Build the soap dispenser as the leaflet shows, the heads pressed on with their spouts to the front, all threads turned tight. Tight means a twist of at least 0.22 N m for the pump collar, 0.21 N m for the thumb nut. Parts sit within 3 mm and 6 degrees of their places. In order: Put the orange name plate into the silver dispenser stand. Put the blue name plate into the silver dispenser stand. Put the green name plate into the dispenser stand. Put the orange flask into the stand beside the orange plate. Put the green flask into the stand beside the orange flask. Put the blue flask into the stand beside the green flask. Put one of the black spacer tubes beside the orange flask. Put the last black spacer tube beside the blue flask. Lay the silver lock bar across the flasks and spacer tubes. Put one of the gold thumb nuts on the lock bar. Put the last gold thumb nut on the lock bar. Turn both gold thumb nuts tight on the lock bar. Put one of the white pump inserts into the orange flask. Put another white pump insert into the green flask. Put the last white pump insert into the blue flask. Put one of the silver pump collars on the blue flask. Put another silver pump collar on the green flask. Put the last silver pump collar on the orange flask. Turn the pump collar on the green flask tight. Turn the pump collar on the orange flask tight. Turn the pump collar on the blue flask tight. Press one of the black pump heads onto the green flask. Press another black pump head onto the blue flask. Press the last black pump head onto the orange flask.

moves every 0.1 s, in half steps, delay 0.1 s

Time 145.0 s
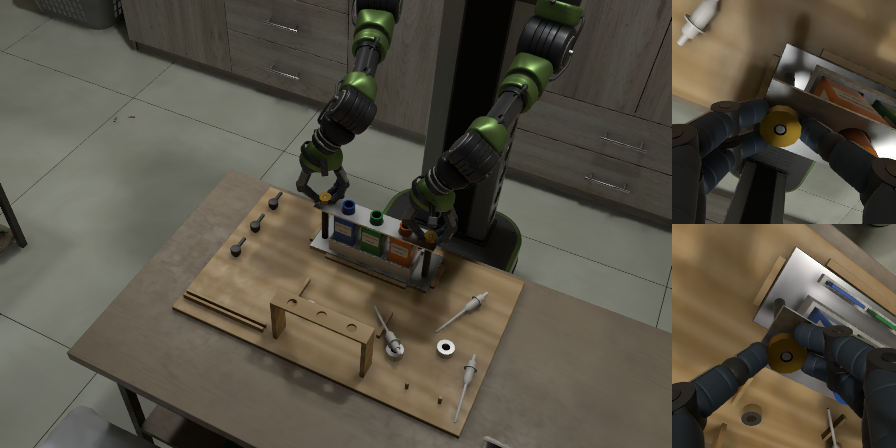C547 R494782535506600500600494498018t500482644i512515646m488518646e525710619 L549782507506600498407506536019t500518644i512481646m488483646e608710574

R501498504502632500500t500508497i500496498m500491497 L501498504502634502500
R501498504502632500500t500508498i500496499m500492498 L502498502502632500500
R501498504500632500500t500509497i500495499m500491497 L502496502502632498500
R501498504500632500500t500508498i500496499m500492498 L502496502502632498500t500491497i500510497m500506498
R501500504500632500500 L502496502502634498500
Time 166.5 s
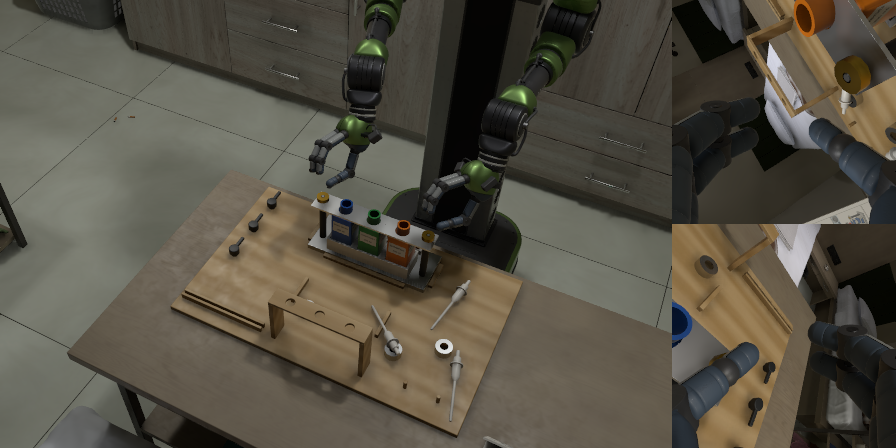C547 R494767535448537423453412490034t500474645i512525647m488525647e533721660 L551767506426538445551586490034t500526645i512475647m488475647e630721610

R496504501515432552500 L495504503533432548500
R497508503516432550500 L495508505533432546500
R497510505518432551500 L495510505533432546500
R495510503518432551500 L495510505534432544500
R495510503518432551500 L495510505534432544500
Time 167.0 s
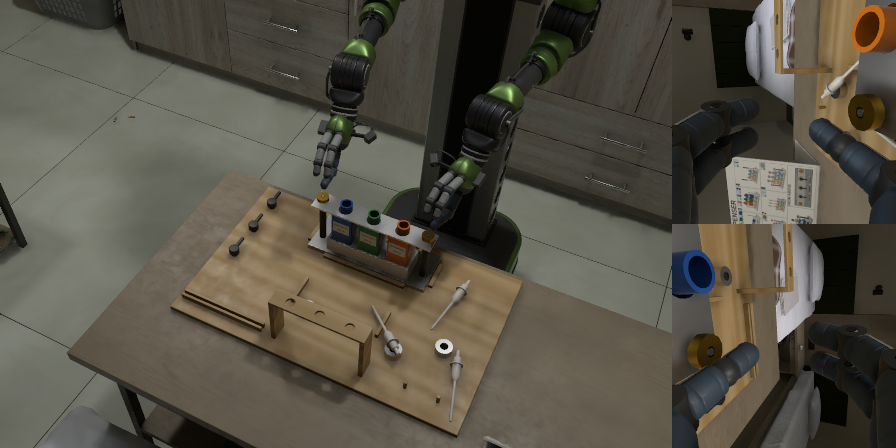C547 R493768535482534408505406465034t500474645i512525647m488525647e533721662 L550768506452533419509594532034t500526645i512475647m488475647e631721611

R496508501518432551500 L495510505534432544500
R498508502520432551500 L495508503534432544500
R498508502520430551500 L493508503535430544500
R498508500520428551500 L493506503535428544500
R496508499522426552500 L495508503538426543500
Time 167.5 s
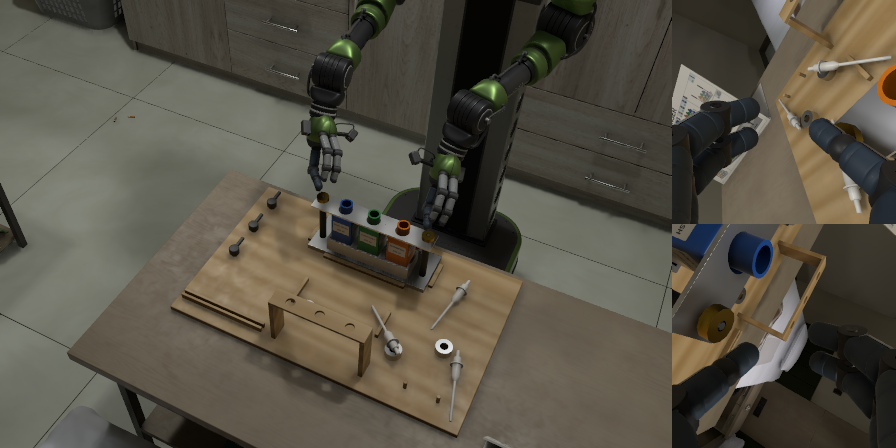C547 R493771535512544411551421467034t500474645i512525647m488525647e531721657 L549771506481543412464581547034t500526645i512475647m488475647e627721607

R496506499522426552500 L494506501538426543500
R498508500522424552500 L496508501540424543500
R498508500523422554500 L494508501539422545500
R500508498523420554500 L496506499539420545500
R500506498525418554500 L496506499541418546500
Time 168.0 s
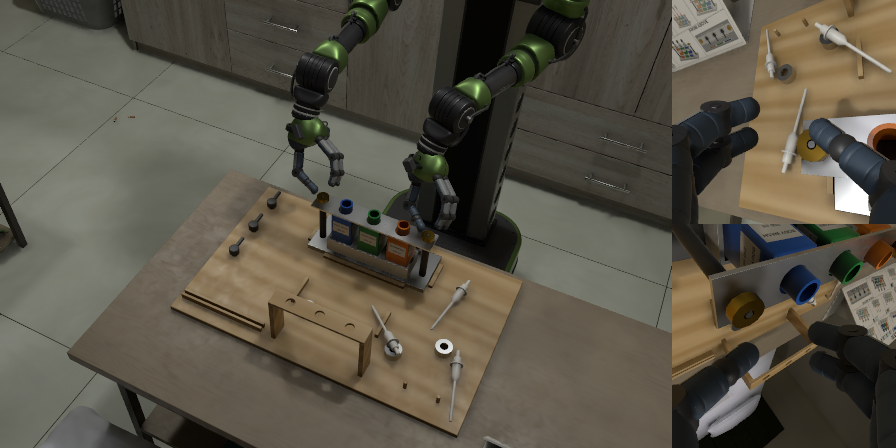C547 R493773535536569437589455502034t500474645i512525647m488525647e527720649 L548773506513568428416546528034t500526645i512475647m488475647e620720601

R501506496525416554500 L498506498544416544500
R501506496525414554500 L498506498544414544500
R503506497525412554500 L498506498544412544500
R503506497527412555500 L498506498546410545500
R505506497527410555500 L500508498546410543500
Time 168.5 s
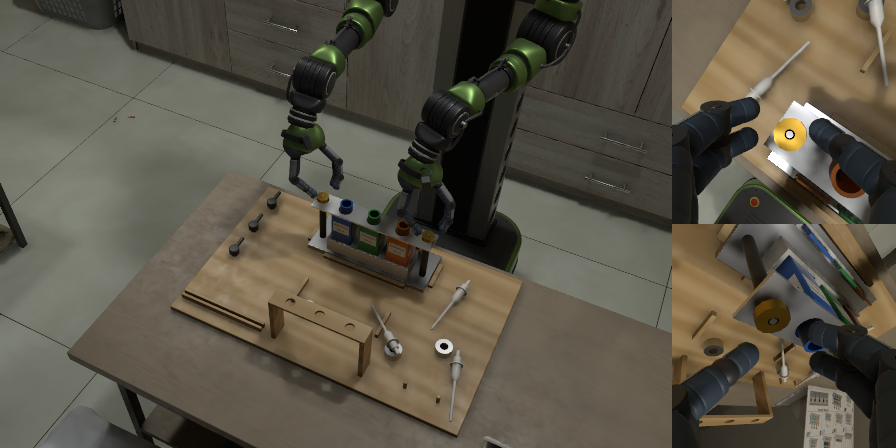C547 R493775535534590472586483549034t500474645i512525647m488525647e523718639 L548775506522590463403517483034t500526645i512475647m488475647e613717592

R505508497529410555500 L501506496546410543500
R507508497528412553500 L503508497545414540500
R504506499523428544500 L503506497536428532500
R504504501516446532500 L502504498526448522500
R502508500508470518500 L502510502514472511500
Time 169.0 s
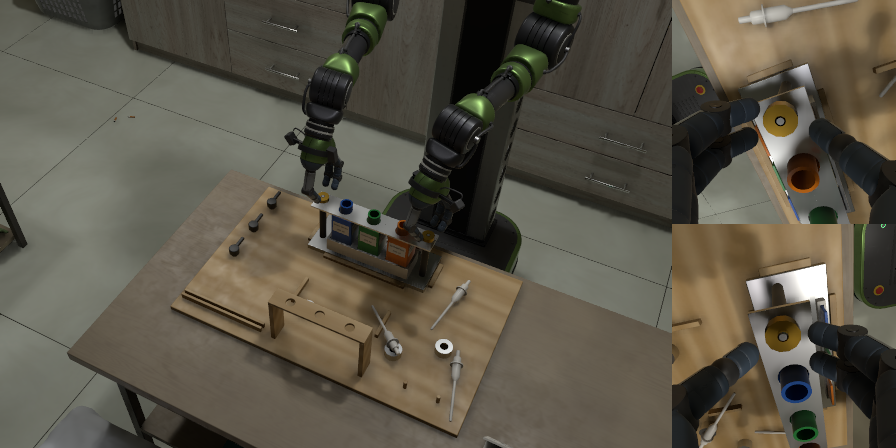C547 R493777534505600504546494589034t500474645i512525647m488525647e524716631 L548777506506600502426506433034t500526645i512475647m488475647e611715585

R502516502 L501516504
R502524502 L499524504
R501526504 L500524502500500500500
R502518502500500500500 L500518502
hold
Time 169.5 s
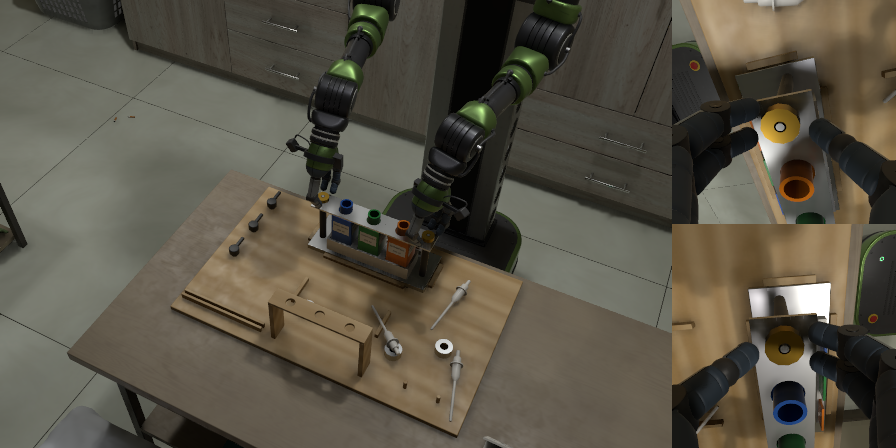C547 R493782535503600505543494590034t500474645i512525647m488525647e524715631 L548782506505600504428506431034t500526645i512475647m488475647e610715584

hold
hold
R500498502500502500500t500504500i500496500m500495500 L502498502500502502500t500496500i500505500m500504500
R498498502500504500500i500495500 L500498502500504502500t500495500m500505500
R498498502500506500500t500504500i500495500m500495500 L500498502500506500500t500495500i500506500m500505500
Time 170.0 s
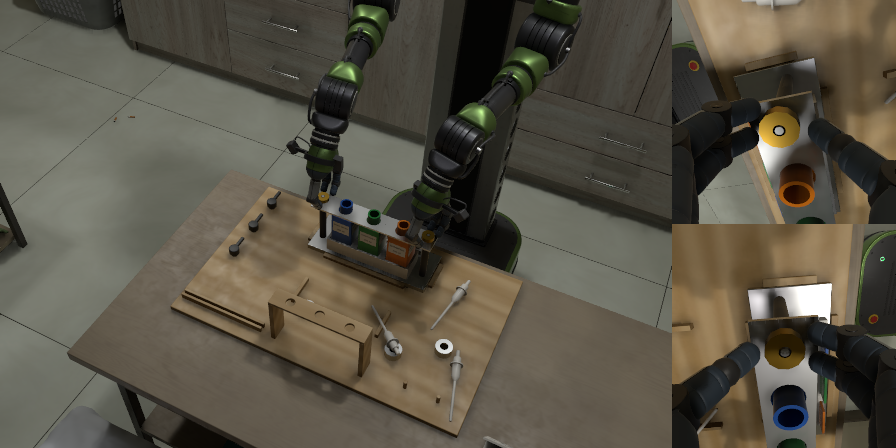C547 R493782534503600505544494589027t500477645i512521647m488521647e524715630 L548782506504600504427505432028t500523646i512479647m488478647e611715584

R498498502500512500500i500499500m500499500 L500498502500512500500t500499500i500501500m500501500
R500498502500522500500t500508498i500494498m500494498 L501498504500522500500t500493497i500505498m500505498
R500498502500540500500t500503500i500498500m500498500 L501498504500540500500t500483493i500512495m500512496
R501498504500572500500t500507498i500493498m500493498 L501498506500572500500t500474488i500519492m500519493
R499498506500604500500t500514495i500489497m500488496 L500498508502604500500t500469485i500521491m500522491
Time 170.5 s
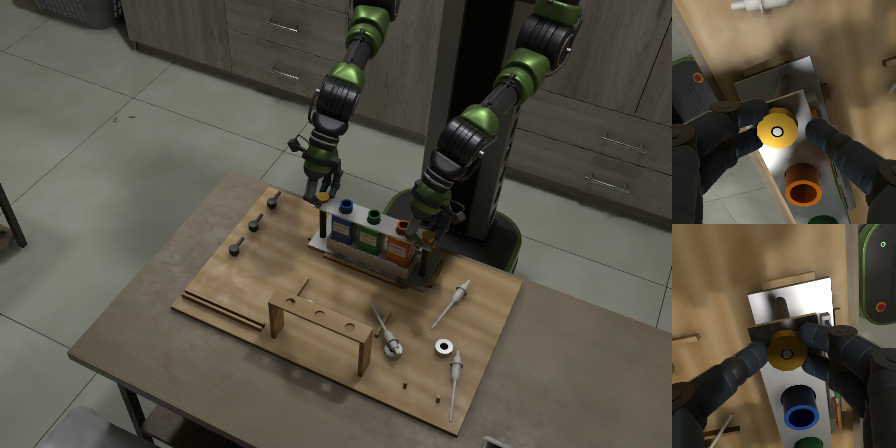C547 R493782535505600505568494573019t500481645i512517646m488517646e524715629 L548782506506600502411506455017t500517643i512483645m488482646e611714583

R499498506500626500500t500516493i500487495m500486495 L499496506502626500500t500479490i500518493m500518493
R499498504500634502500t500514494i500491497m500491497 L499496506502636500500t500481492i500516494m500516494
R499498504500636502500t500512496 L501496506500638502500
R501496506500638502500t500510497i500493498m500492498 L501496504502638502500t500482492
R501496506500638502500t500509497m500493498 L501496504502636502500
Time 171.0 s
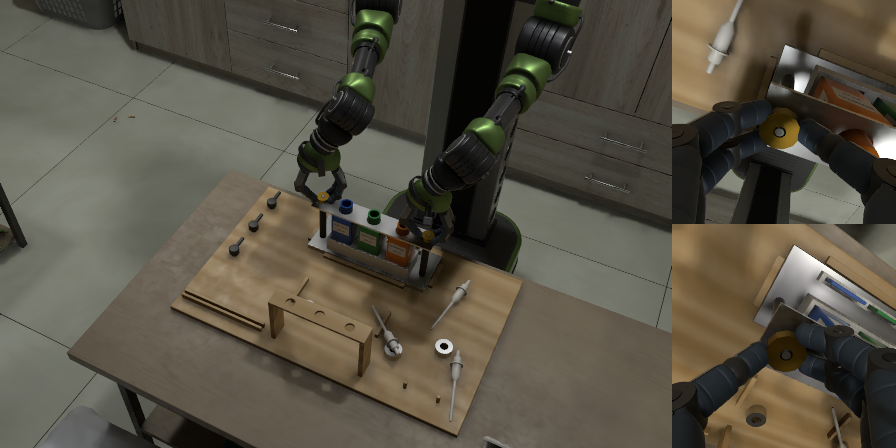C547 R492782535506600499598494484018t500482644i512516646m488517646e524710618 L548782507506600497414506550017t500516643i512484645m488482645e607709573

R501498506502638500500t500509497i500494498m500494498 L501496504502636500500
R501498504502636500500t500508497i500495498m500494498 L503496505502636500500t500483493i500515495m500515495
R503498505502636500500t500507498i500496499m500495499 L503496503502638500500
R503498505502636500500t500506498 L503496503502638500500
R503498505500636500500m500496499 L503496503500638500500i500514495m500514495
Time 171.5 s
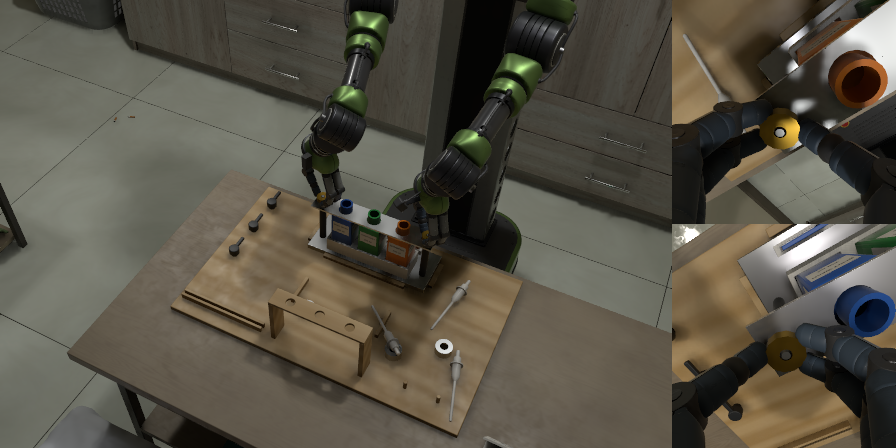C547 R493782535502600495539494408018t500481645i512516646m488517646e519700604 L548782507500600495496505600017t500517643i512484645m488482646e597698561

R503498505500636498500i500496499 L504496501500636500500t500484494i500513495m500513495
R503498505500628498500t500505499 L504496501500630500500t500485494i500512495
R503496505502592498500i500497499 L502496502500592498500t500486495i500511496m500512496
R503498505m500496499 L502496502500550498500t500486495m500511496
R503498505500516500500m500497499 Li500510496
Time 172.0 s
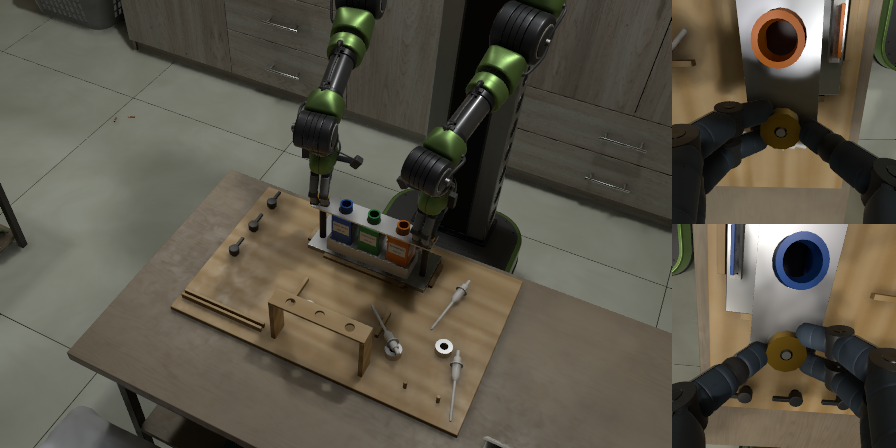C547 R493782535499600495471495404019t500482645i512517646m488517646e513694599 L549782507497600497560504580017t500517644i512484645m488482646e589692558

Rt500503499i500498499 Lt500487495
Rm500498499 Li500509497m500510497
R501498504500500500500t500502499 Lt500488496
Rt500503499i500498500 Lm500509497
Rt500504499i500496500m500495499
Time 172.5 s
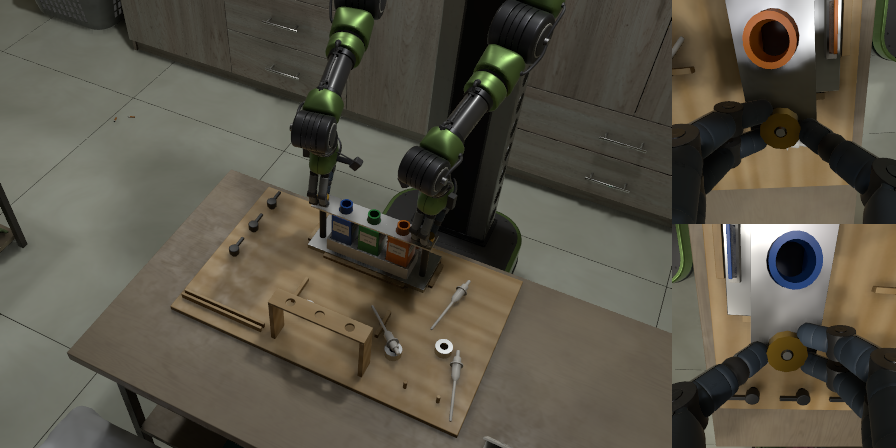C547 R493782535499600495470495405019t500481645i512517646m488518646e513695599 L549782507497600497562504579018t500517644i512484646m488482646e589692558

R501498504500504500500i500496499 L500496502498504500500t500489496i500508497m500509497
R503498503500520500500 L502496500498520500500t500490496
R503498503500542500500m500496499 L502496500498542500500m500508497
R503498503500578500500i500498499 L502496498498578502500
R503498503500608500500t500503499m500497499 L502496498498608502500i500507497
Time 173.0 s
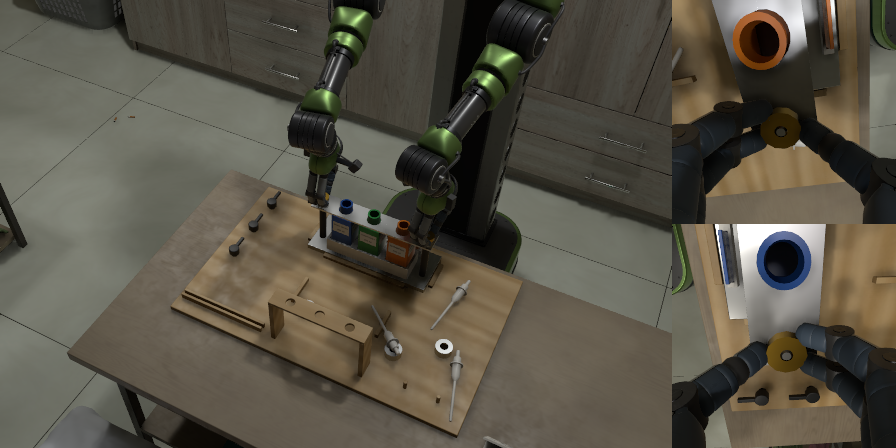C547 R493782535498600496451495413019t500481645i512517646m488517646e512695600 L549782507496600498577504564018t500518644i512484646m488482646e588692559

R503498503500628500500 L502496498498628502500
R504498501500634500500t500502499i500499500m500498499 L502496498498636502500
R504498501498636500500t500503499i500498500m500497499 L500496498498638500500t500488495i500508497m500508497
R502498500498638500500t500504499i500497499m500496499 L500496498498638500500i500509497m500509497
R502498500498638500500t500506498i500495498m500494498 L498496498498638500500
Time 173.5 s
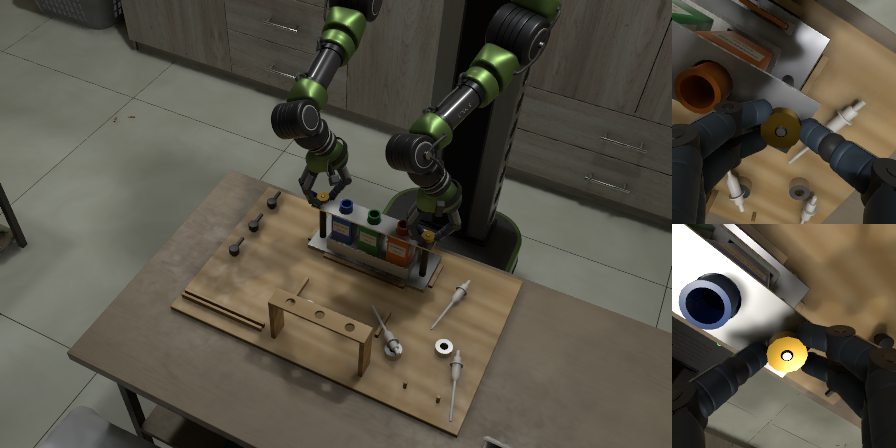C547 R493782535494600500401494491019t500482645i512517646m488518646e512704611 L549782506495600503596505474018t500518644i512484645m488482646e592702570

R502498500500638500500 L498496498498638502500t500487495i500510497
R502498500500638500500i500496499 L498496498498640502500m500510497
R502496500498638500500 L498496500497640503500
R500496502498638500500 L498496500497640503500
R500496502498636500500 L496496499497638503500t500488496i500509497m500509497
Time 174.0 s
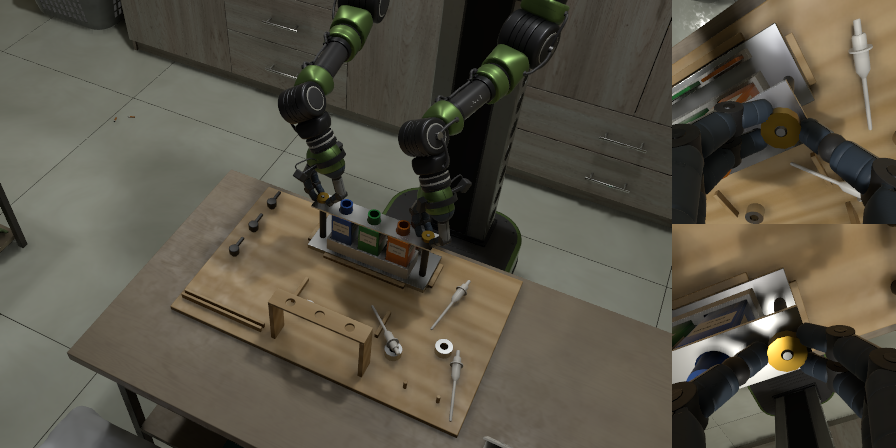C547 R493782534498600505448494586018t500482645i512517646m488518646e518712625 L549782506500600507519507402017t500518644i512484646m488482646e603712581

R500498502500634502500 L496496501497636503500
R500496502500628502500 L496496501497628503500t500490496i500508497m500507497
R500496500498592502500 L498496500497592503500t500490497i500507497
R502496500498550502500 L498496500497552503500t500491497m500506498
Rt500505499m500496499 Lm500507498
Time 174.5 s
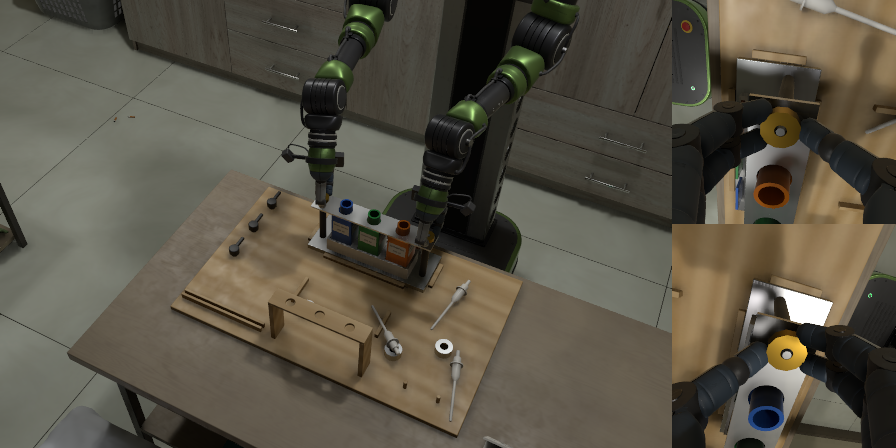C547 R493782534502600505515495599018t500482645i512517646m488517646e522715631 L548782506503600505451506413018t500517644i512483646m488482646e609715585

Rt500504499
Lt500490497i500509497m500509497
Rt500503499i500497499m500497499 Lt500492497i500508497m500507497
Rt500501500i500499500m500499500 L500496502500498500500t500497499i500503499m500503499
R502498502502496502500t500499500i500501500m500501500 L500496502500494500500t500501500i500499500m500499500
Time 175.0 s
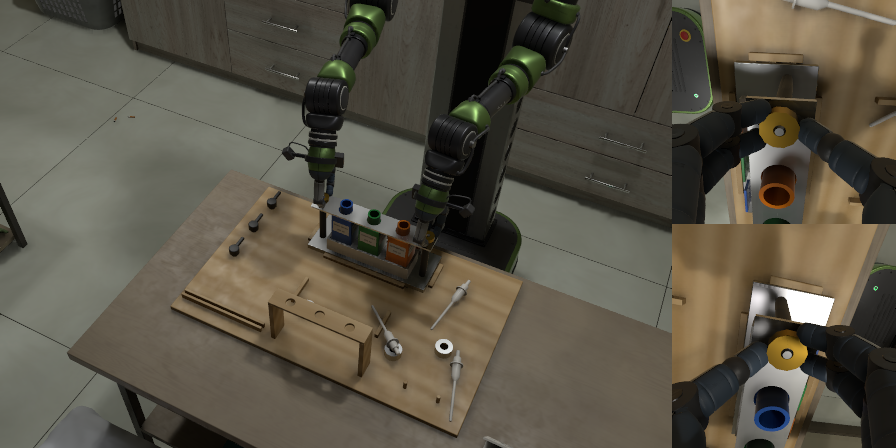C547 R493782534502600505517495598019t500482645i512518646m488518646e523715631 L548782506503600505450506414018t500517644i512483646m488481646e610715585

R502496502502488502500t500498500i500502500m500502500 L500494502500488500500t500502500i500498500m500498500
R502496502502478500500t500497500i500503500m500503500 L500494502500478500500t500503500i500497500m500497500
R501496504502446500500t500495500i500504500m500504500 L502494502500448500500t500504500i500497500m500496500
R503496505502410500500t500495500i500505500m500505500 L503496503500414500500i500497500m500497500
R503496505500380500500t500496500 L506498501500386500500
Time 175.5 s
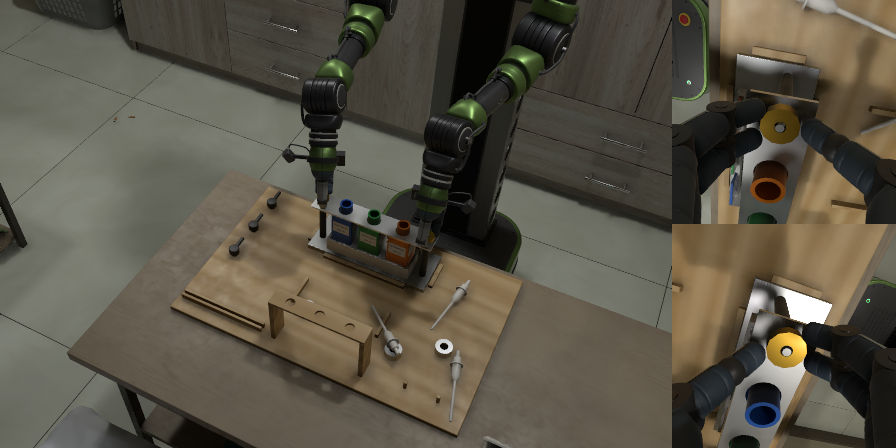C547 R493782535500600506490494599029t500477645i512522647m488522647e521715630 L548782506501600506474506404027t500522644i512478646m488477646e608714585

R504496501500366500500 L504498501498374500500t500502500i500498500
R502498500498360498500 L504498501498370500500t500502501i500498500m500499500
R502498500498358498500t500499500 L502498502498368498500t500503501
R502498502498360498500 L503498503498368498500
R501496504498360500500 L503496503498368498500i500499500
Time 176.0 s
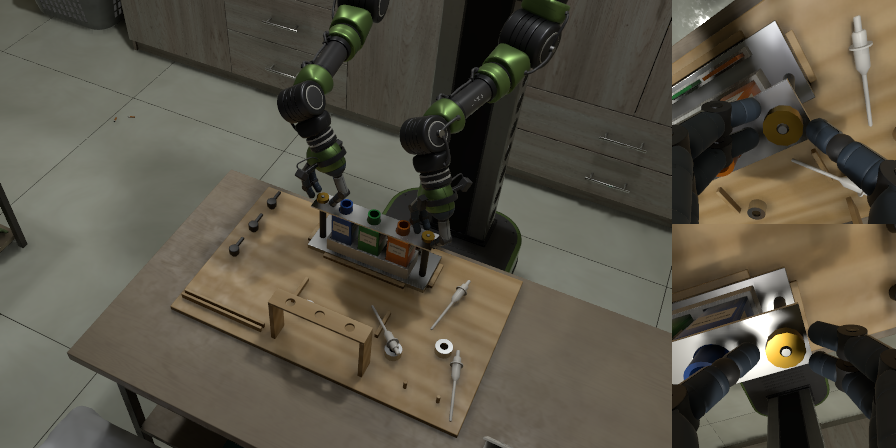C547 R493782535495600502407495536034t500474645i512525647m488525647e515709620 L548782506496600504570506429033t500525645i512476646m488475646e599709578

R503496505500360500500 L503496503498368500500
R503496505500360500500 L503496505500368500500t500501500
R503498505502360498500 L503498505500368500500
R501498504502360498500 L503498505500368498500
R501496504502360500500 L503496505500368498500
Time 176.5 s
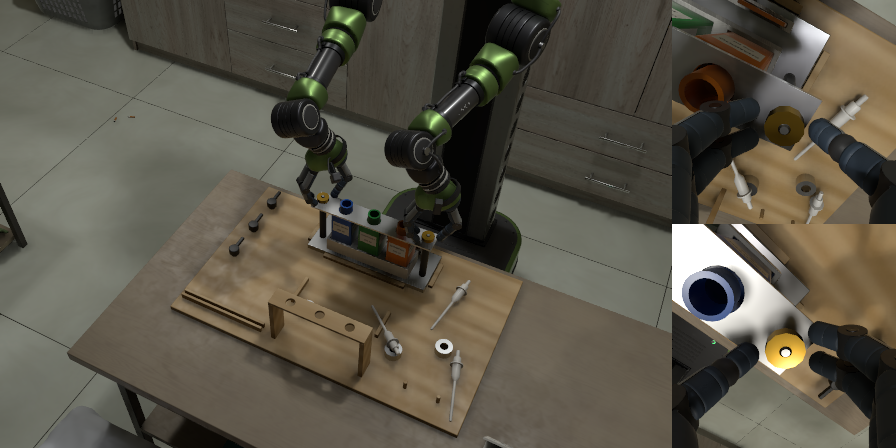C547 R493782535496600497416495447034t500474645i512525647m488525647e511699605 L548782506495600499600505508034t500526645i512475646m488475646e590699567

R501496504500360500500 L503496505500368500500
R501496504500362500500 L503496505500368500500
R501496504500362500500 L503496505500368500500
R501496504502360500500 L501496504500368500500
R499498504502360500500 L501496504500368500500
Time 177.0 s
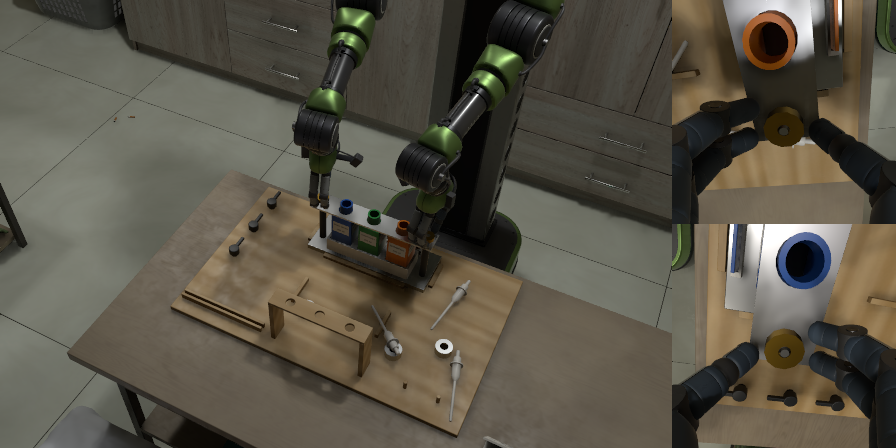C547 R493782535501600494512494401034t500474645i512525647m488525647e516696600 L548782507499600495541506591034t500526645i512475646m488475646e590693559

R498496502502360502500 L499498504500368502500
R499498504500360502500 L499496504500368502500
R500496502500360502500 L499498504500368502500
R500498502500360500500 L499496504500368502500
R500498502500360500500 L500498502500368502500
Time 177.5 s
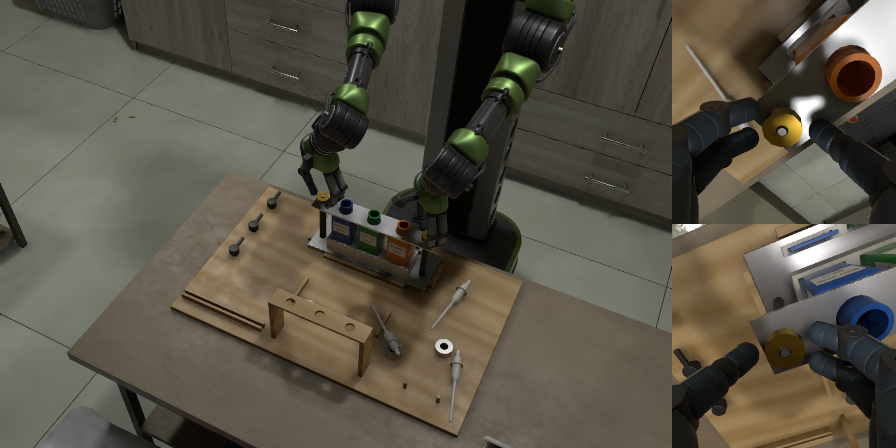C547 R493781535506600498591494459034t500474645i512525647m488525647e522706611 L548781507504600495448506585034t500526645i512475646m488475646e600702564

R500500502500360500500 L500498502500368502500
R500502502500360502500 L500498500500368500500
R500502500498364502500 L500498500500368500500
R500500500498398502500 L500500500500368502500
R498498500498442502500 L500502500500368502500
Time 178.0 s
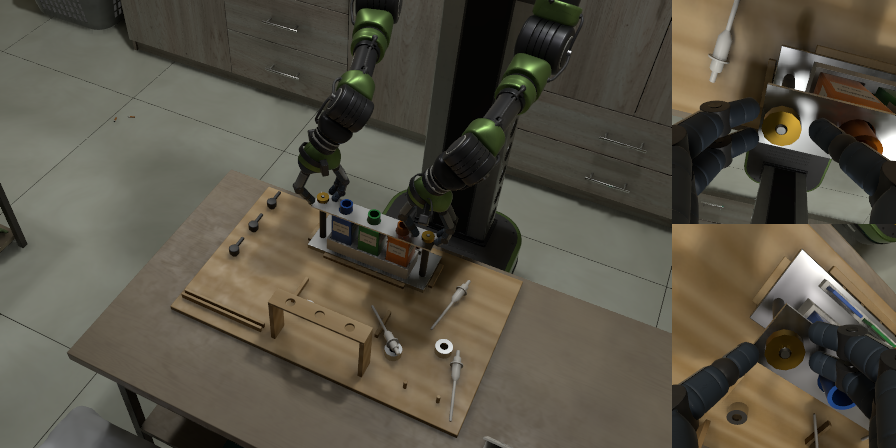C547 R492782535505600503587494548034t500474645i512525647m488525647e525713625 L548782506506600500400506505034t500526645i512475646m488475646e608711576

R500498502 L500502500498368502500
L500502500498370502500
L498500500498404502500
L498498502498446502500
hold
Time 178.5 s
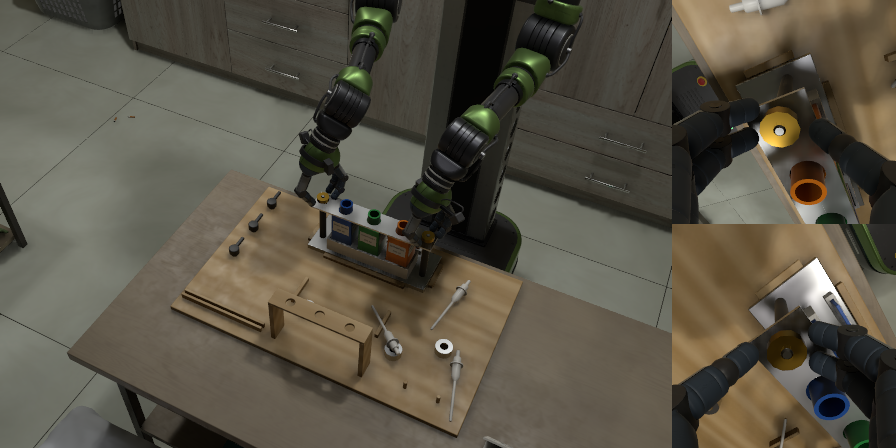C547 R492782535505600503585494553034t500474645i512525647m488525647e525714626 L548782506504600503421506439034t500526645i512475646m488475646e611714584

hold
hold
R502498502500502500500t500502500i500497500m500497500 L502500502500502500500t500498500i500502500m500502500
R502498502500506500500t500504500i500494500m500495500 L502500502500504500500t500496500i500505500m500505500
R502498502500508500500t500504500m500495500 L502500502500506500500
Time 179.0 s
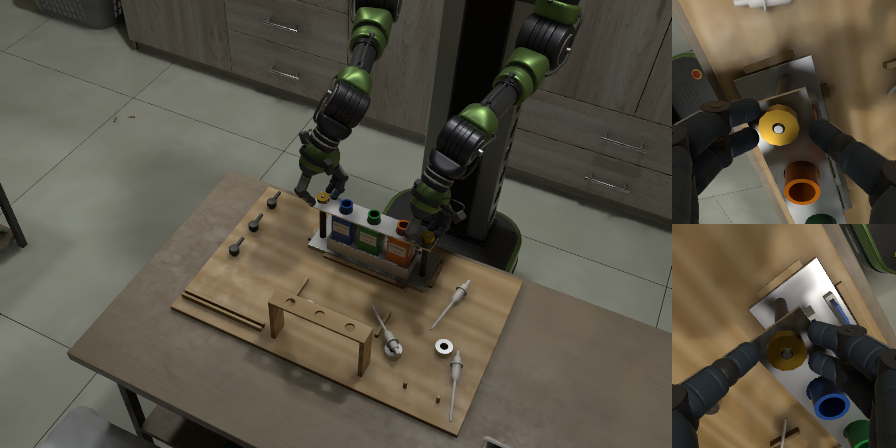C547 R492782535505600503586494551030t500475645i512523647m488523647e525714626 L548782506505600503422505438031t500525645i512477646m488477646e611715584

R502498502500512500500t500504500i500495500m500495500 L502498502500512500500t500501500i500505500m500505500
R502498502500522500500t500501500i500499500m500499500 L501498504500522500500t500497499i500502499m500501499
R502498502500538500500t500507498i500494498m500494498 L501498504500540500500t500495499i500503499m500502499
R502500502500568500500t500515495i500487496m500488496 L501498504502572500500t500493499i500505499m500503499
R499500504500594500500t500517493i500486495m500487495 L499498504502604500500t500494498m500504499
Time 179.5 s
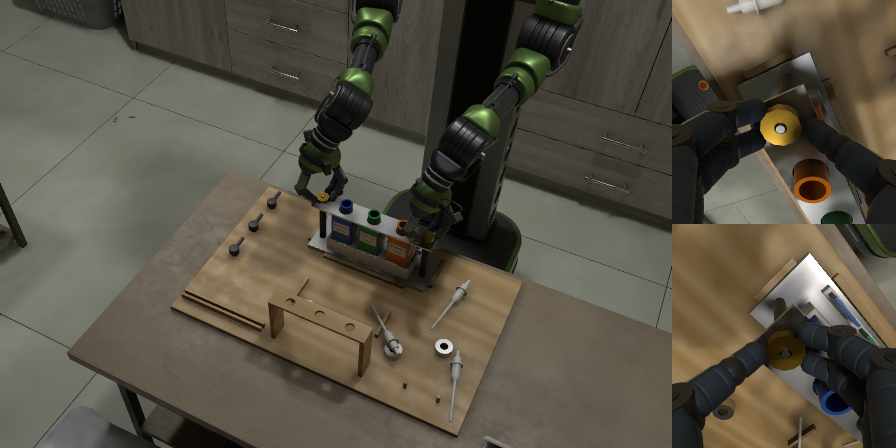C547 R493782535506600501597494525018t500481644i512516646m488516646e525713624 L548782506506600502407506464021t500519644i512481646m488482646e611714583

R499500504500612500500t500515494m500489496 L499498504502628500500t500494498i500506498m500505499
R501498504500618500500t500513495i500489496m500491497 L499498504500636502500t500493498i500506498m500505499
R501498504500620500500t500511496i500490496 L501498504500638502500i500507498m500505499
R501498504502622500500i500491497m500492498 L501498504502638502500t500493498i500507498m500506498
R501498504502622500500t500511497 L501498504502638500500t500492498i500509498m500507498
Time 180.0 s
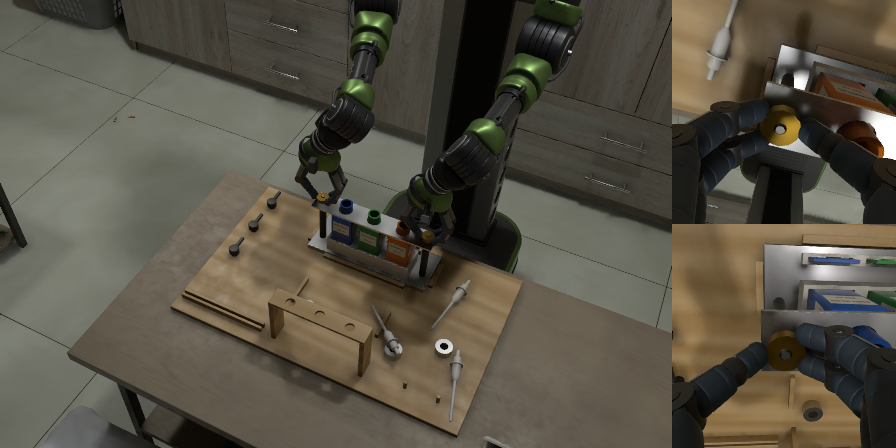C547 R493782535505600496581494442018t500481644i512516646m488516646e522706611 L548782507505600497419506558018t500518644i512482646m488483646e606709572

R501498504502622500500 L502498502502638500500t500491497i500509497m500508498
R503498505502620500500 L502498502500638500500t500490497i500510497m500509498
R503498505502614500500t500510497i500492498m500493498 L502496502502632500500t500490496i500510497m500510497
R501498504500582500500t500508497i500493498m500494498 L501496504502594498500t500489496i500511497
R501498504t500507498i500494498m500495498 L499496504502550498500i500510497
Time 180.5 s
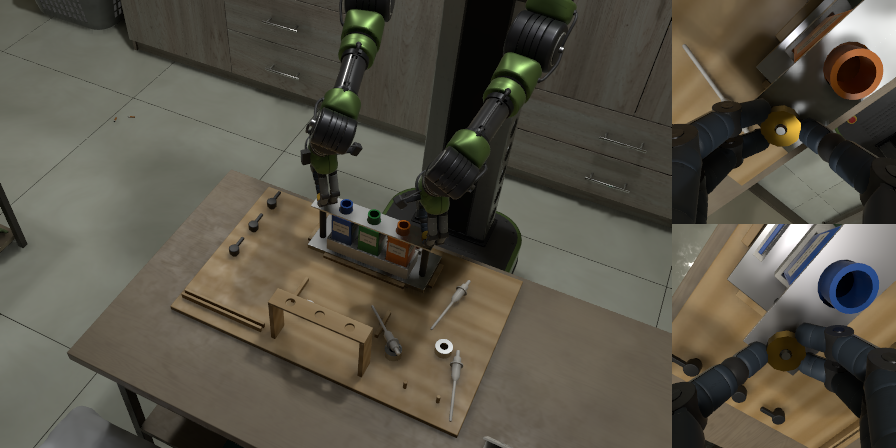C547 R493782535501600495517495402019t500481645i512517646m488516646e517697601 L548782507500600496493504600017t500517644i512483646m488484646e596698560

Rt500506498i500495498m500496498 Lt500490496i500509497m500509497
R501498504500502498500t500505499m500496499 L499498504498504500500t500492497i500508497m500507497
Rm500496499 Lt500493498i500507498m500506498
Rt500506498m500495499
Lt500494498i500507498
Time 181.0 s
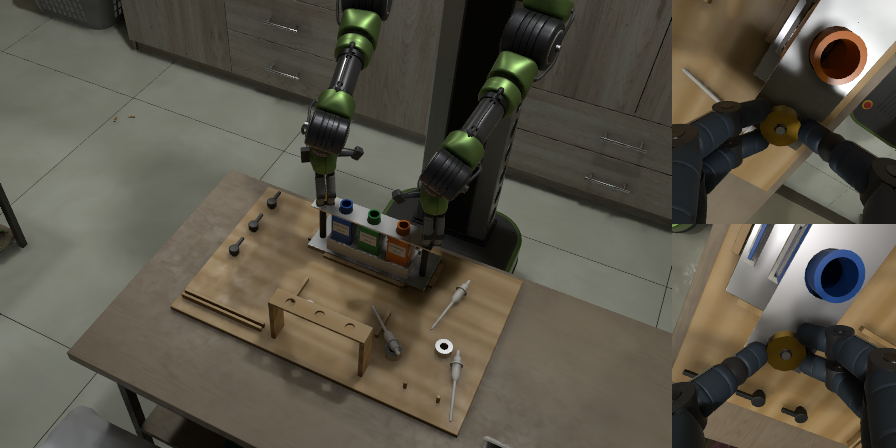C547 R493782535501600495515495401019t500481645i512517646m488517646e516696600 L548782507500600496497504600018t500518644i512482646m488483646e595697560

R501498504500502500500 L499498504498502500500i500506498
R501498504500520500500t500505499m500496499 L499498504498518500500m500506498
R503498505500542500500 L500498502498542500500
R503500503500574500500 L502498502498578500500t500495498
R503500503500598500500t500505498i500495499 L502498500498610500500
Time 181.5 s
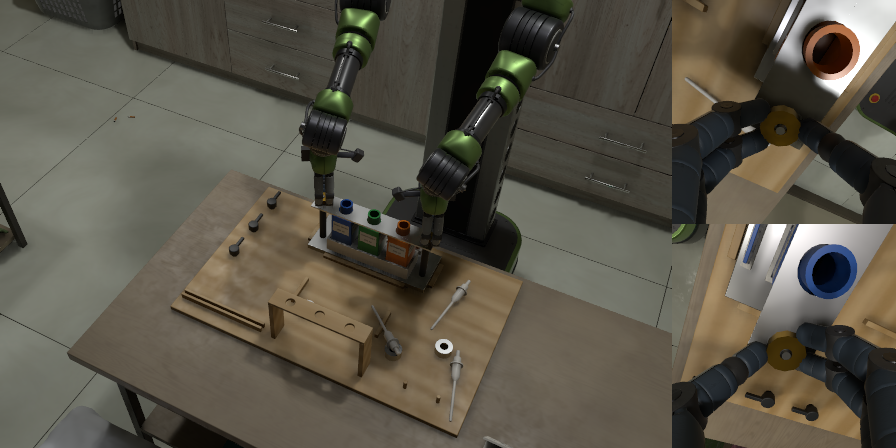C547 R493782535500600495494495400019t500481645i512517646m488517646e515695599 L549782507499600495517505598018t500518644i512482646m488483646e594695559

R503500503500614500500t500504498i500496499 L502498502500630500500t500494498
R503498503500620500500m500497499 L502496500500638498500t500492498i500507498m500507498
R503498503500622500500t500504499m500496499 L502496502498640498500t500491497i500507498
R503498503498622500500t500507498i500494498m500495498 L502498500498640500500t500490497
R503498503498622500500t500509498i500493498m500493498 L502498502498642500500t500491497
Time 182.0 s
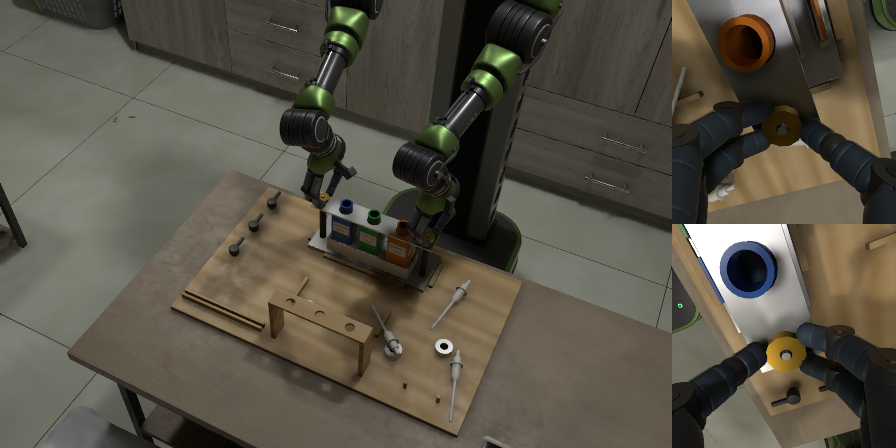C547 R493782535495600498416495446019t500481645i512517646m488517646e511698603 L549782506494600500595506532018t500518645i512483646m488484646e589695562

R503498503498624500500 L502498500498642500500t500492497i500506498m500505498
R504498501498624498500t500508498 L500498500496642499500i500505498
R504498501500616498500t500506498i500494498m500494498 L500498500496634499500t500493498
R503498503500582498500t500504498i500495498m500495498 L502496500496596499500m500504499
R503498505500544500500t500502499i500496499m500495498 Lt500492497
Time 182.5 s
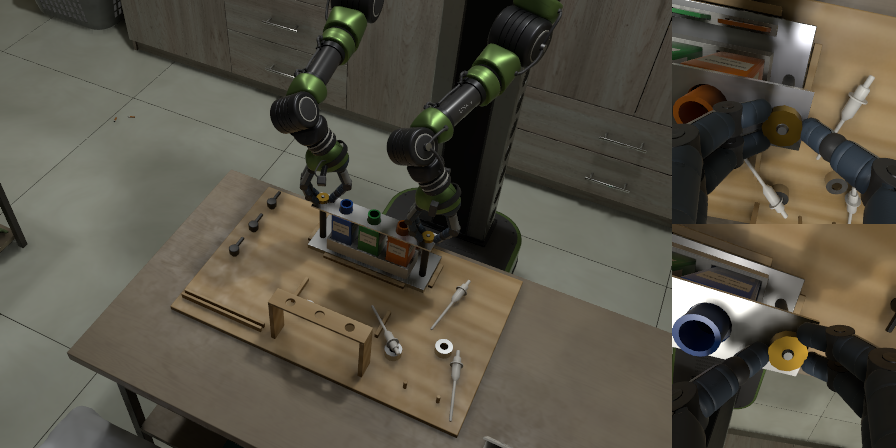C547 R493782534495600502402495519019t500482645i512517646m488519647e513706615 L549782506496600504586506449018t500519645i512483646m488484645e595705574

Ri500497499 Lm500505498
Rt500503499i500496499m500491497 Li500506498
Rt500505498i500494498m500490497 L502498502498502500500
Rt500506498m500489497
Ri500493498 Lt500491497i500507498m500506498
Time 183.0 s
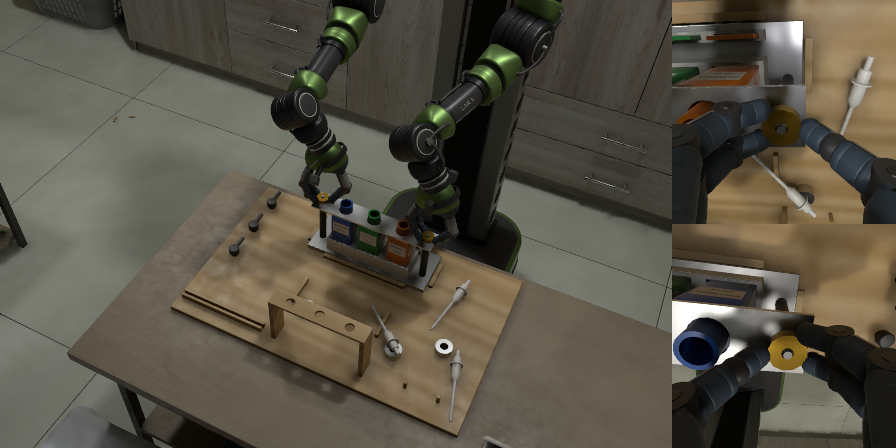C547 R493782535496600502403495526019t500482644i512517646m488519647e513707617 L549782506496600504582505443018t500518644i512483646m488484645e595706575

Rt500506498
R503498503500502500500t500509497i500491497m500487495 L502496502498504502500t500487495i500510497m500509497
R503498503500512500500t500518492i500484494m500480492 L502496502498514502500t500478490i500517493m500516494
R503498503500526500500t500525487i500478490m500474488 L502496502498530502500t500473486i500521491m500521491
R503498503500544502500 L502496502498548500500t500473486i500521491
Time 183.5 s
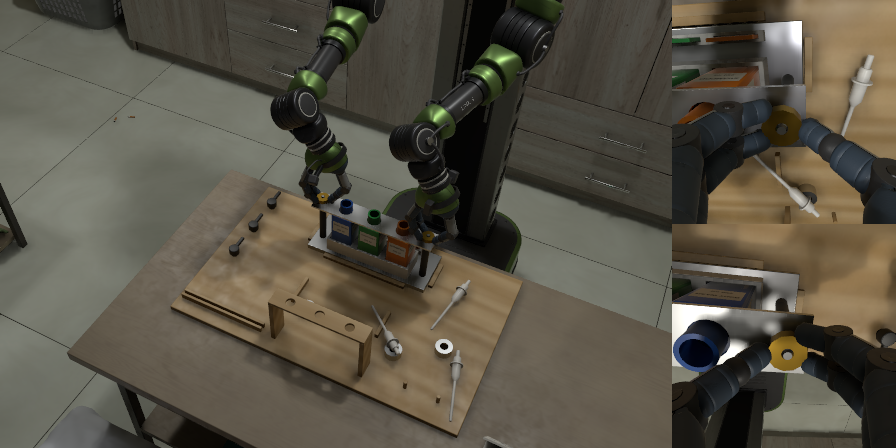C547 R493782534496600502405496532017t500483644i512515646m488518646e514708617 L549782506496600504578506438016t500518644i512484646m488485645e596707576

R503498503500558502500t500524488i500479491 L500496502498562500500t500473486i500521491m500521491
R503498503500568500500 L500496502498568500500
R503498503500570500500i500479491m500474488 L500496502498570502500
R503498503500566500500 L500496502498566502500
R503498503500556502500 L500496502498560502500
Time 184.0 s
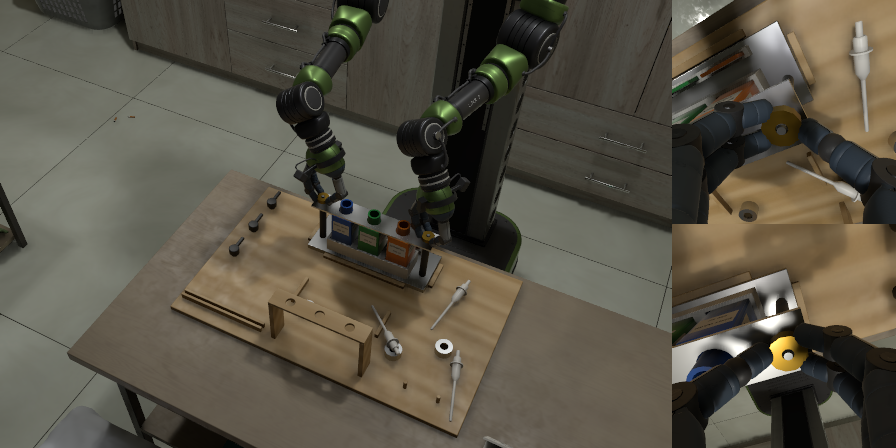C547 R493782534497600504429495570015t500484643i512515646m488518646e517712624 L548782506499600506543506410016t500517644i512484646m488485645e601711581

R503496503500538502500 L502496502498540502500
L502496502498522502500
hold
R505498503500502500500
Rt500522489i500481491
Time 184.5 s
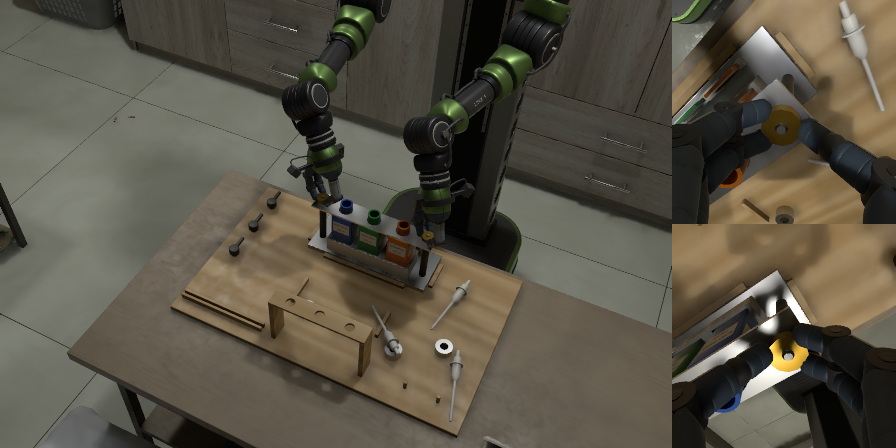C547 R493782534498600504442495581015t500484643i512514646m488518646e518713626 L548782506499600506527506404016t500518644i512484646m488485645e603712582

hold
R505498505500504500500 L502496502498508502500
R505498503500524502500 L502496502498526502500
R503496503500542502500 L502496502498546502500
R505496503502540502500 L502496502498542500500
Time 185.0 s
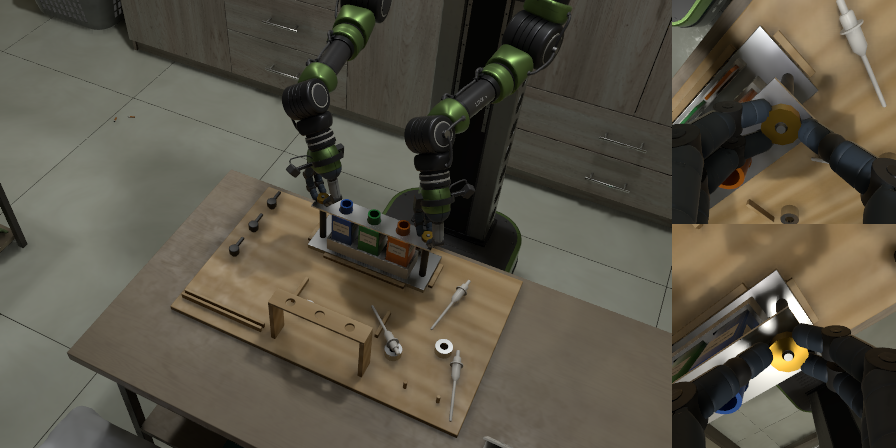C547 R493782534498600504450495587015t500484643i512514646m488518646e519713627 L548782506500600506517506402015t500517644i512482646m488487645e604713583

R505496503500526500500 L505496503498526500500t500474487i500524489m500517492
Lt500475488m500514493
hold
Lt500476489i500523490m500513494
R505496503502504502500 Lt500482492i500517493m500509496
